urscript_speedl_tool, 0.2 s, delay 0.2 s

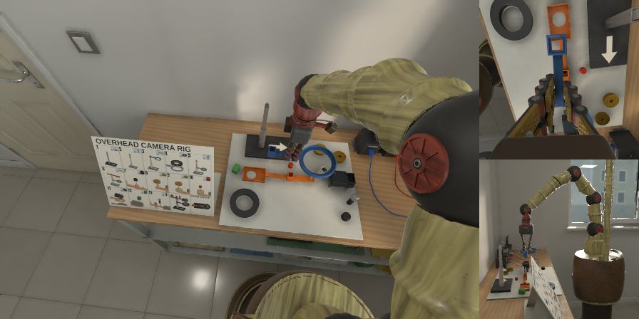R 178 678 430, 1 100 0, 20 0 98, 13. Camera 1728, 0 86 51, 100 0 0

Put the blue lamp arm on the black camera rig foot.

speedl(in_tool([0.050, 0.200, -0.165, -0.02, 0.00, -0.11]), a=5)
rq_move(254)
